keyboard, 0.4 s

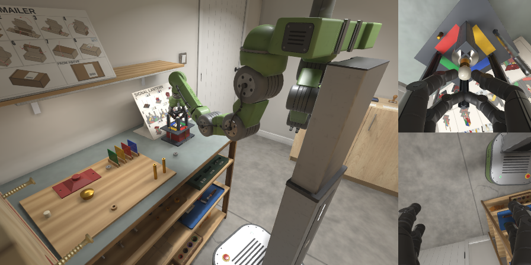R 635 546 1117, 0 100 0, -76 0 -65, 126, tips 18 -74 147, 18 74 147, -18 74 147, -18 -74 147. L -115 487 1107, -6 93 37, -98 0 -18, 18, tips 18 17 147, 18 -17 147, -18 -7 143, -18 7 143. Base. Camera 635, 1 48 88, 100 -3 0

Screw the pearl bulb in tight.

L> a1 r12 q5 z8 thumb 0 4 0 index 0 -4 0 middle 0 -5 0 ring 0 5 0
